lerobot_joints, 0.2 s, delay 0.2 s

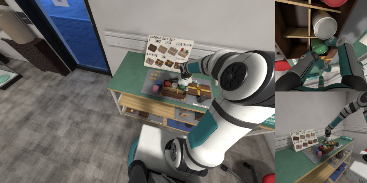R joints -4 14 118 -26 37 69, 571 -32 81, 24 -25 -94, 66 -67 35, 158, tips 0 29 106, 31 -10 147, 69 96 129, -69 95 129, -32 -10 147. Torso joints 563. Base. Camera 10 206 697, 54 15 -83, 27 -96 0
{"j1.pos": -3.8, "j2.pos": 14.5, "j3.pos": 118.0, "j4.pos": -26.1, "j5.pos": 36.9, "j6.pos": 68.7, "grip.pos": 100, "thumb_x.pos": 0.0, "thumb_y.pos": 28.5, "thumb_z.pos": 106.5, "index_x.pos": 30.9, "index_y.pos": -10.2, "index_z.pos": 146.6, "middle_x.pos": 69.4, "middle_y.pos": 95.5, "middle_z.pos": 129.2, "ring_x.pos": -69.0, "ring_y.pos": 95.2, "ring_z.pos": 129.4, "little_x.pos": -31.8, "little_y.pos": -10.1, "little_z.pos": 147.3, "t1.pos": 562.8, "forward.pos": 0.0, "left.pos": 0.0, "turn_left.pos": 0.0}

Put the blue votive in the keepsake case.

{"j1.pos": -8.0, "j2.pos": 10.0, "j3.pos": 118.9, "j4.pos": -27.3, "j5.pos": 38.8, "j6.pos": 72.5, "grip.pos": 100, "thumb_x.pos": 0.0, "thumb_y.pos": 28.6, "thumb_z.pos": 106.5, "index_x.pos": 31.1, "index_y.pos": -10.2, "index_z.pos": 146.7, "middle_x.pos": 69.4, "middle_y.pos": 95.4, "middle_z.pos": 129.3, "ring_x.pos": -69.0, "ring_y.pos": 95.1, "ring_z.pos": 129.4, "little_x.pos": -32.3, "little_y.pos": -10.2, "little_z.pos": 147.3, "t1.pos": 562.7, "forward.pos": 0.0, "left.pos": 0.0, "turn_left.pos": 0.0}
